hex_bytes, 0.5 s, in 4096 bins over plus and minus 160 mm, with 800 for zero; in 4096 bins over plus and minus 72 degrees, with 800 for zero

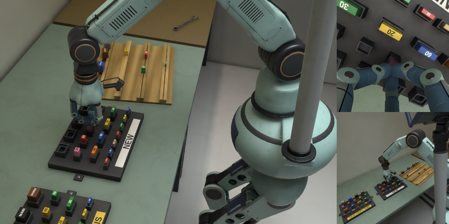R -170 791 860, 0 100 0, -19 0 -98, 0, tips 0 -10 144, 6 1 144, -5 1 144. Base. Camera 864, 4 65 76, 100 -7 0

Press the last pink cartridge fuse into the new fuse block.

801808826800800800FFF80082B7E87D37E17E38367E07E0800800800
